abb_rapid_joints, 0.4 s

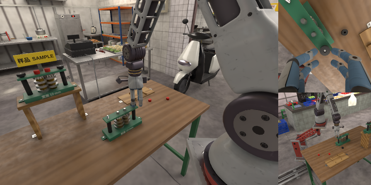R joints 51 30 120 -1 31 32, 549 -365 134, -1 0 -100, 14 -99 0, 35, tips 18 -26 147, 18 26 147, -18 25 146, -18 -25 146. Torso joints 460. Base. Camera 501 223 516, 5 -87 -49, -100 -5 -2
MoveAbsJ [51.1,29.5,119.9,-1.1,31.1,31.6], vmax, fine, tool0;
g_MoveTo 35.2;
Set_thumb [18.5,-25.6,146.5];
Set_index [18.4,25.7,147.0];
Set_middle [-18.4,24.9,146.3];
Set_ring [-18.4,-24.8,146.3];
Set_torso [459.9];
Set_base [0.0,0.0,0.0];

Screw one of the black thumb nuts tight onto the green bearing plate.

MoveAbsJ [51.2,30.6,117.8,-1.3,31.5,-20.1], vmax, fine, tool0;
g_MoveTo 35.1;
Set_thumb [18.5,-26.3,146.4];
Set_index [18.4,25.5,147.0];
Set_middle [-18.4,24.7,146.5];
Set_ring [-18.4,-24.8,146.1];
